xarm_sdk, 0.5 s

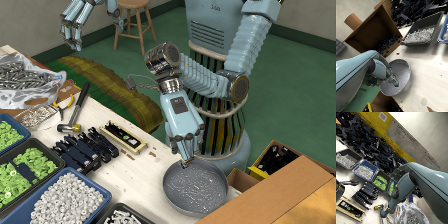R 612 7 319, 0 0 -100, 100 0 0, 108, tips 16 23 126, 25 155 127, 7 155 127, -11 156 122, -28 156 103. L 614 266 79, -3 -7 -100, -45 -89 7, 5, tips 18 -67 128, 16 -107 127, 7 -70 82, -9 -63 71, -20 -61 62. Camera 998 556 626, -58 -49 -64, -65 76 1
right.set_servo_cartesian([611.6, 6.8, 318.7, -179.9, 0.0, 90.0])
right.set_gripper_position(850)
right.move_thumb(16.1, 22.8, 126.3)
right.move_index(24.9, 155.3, 127.3)
right.move_middle(6.5, 155.1, 127.3)
right.move_ring(-11.4, 155.8, 122.5)
right.move_little(-28.0, 155.9, 103.0)
left.set_servo_cartesian([614.1, 266.3, 79.4, 175.8, -0.2, -26.9])
left.set_gripper_position(36)
left.move_thumb(17.7, -67.1, 128.4)
left.move_index(16.3, -106.9, 127.0)
left.move_middle(7.0, -69.6, 82.0)
left.move_ring(-9.5, -63.1, 71.0)
left.move_little(-20.4, -60.6, 62.3)

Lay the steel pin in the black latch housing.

right.set_servo_cartesian([611.7, 7.0, 318.6, -179.9, 0.0, 90.0])
left.set_servo_cartesian([613.3, 321.9, 62.5, 176.2, 0.2, -7.5])
left.set_gripper_position(11)
left.move_thumb(16.0, -71.0, 126.8)
left.move_index(16.0, -106.5, 126.9)
left.move_middle(7.1, -68.7, 80.7)
left.move_ring(-9.5, -63.1, 72.3)
left.move_little(-19.6, -60.7, 62.6)
